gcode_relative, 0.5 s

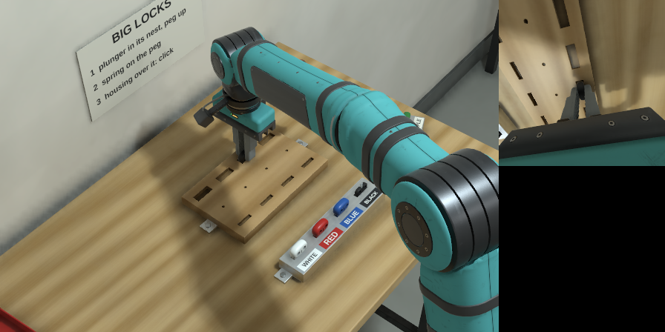R 792 40 36, 0 0 -100, 92 40 0, 12. Camera -210 479 1141, 63 -28 -72, -43 -90 -3

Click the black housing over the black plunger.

G91 G1 X-6.3 Y-5.3 Z34.5 A0.0 B0.0 C0.0 S0.0
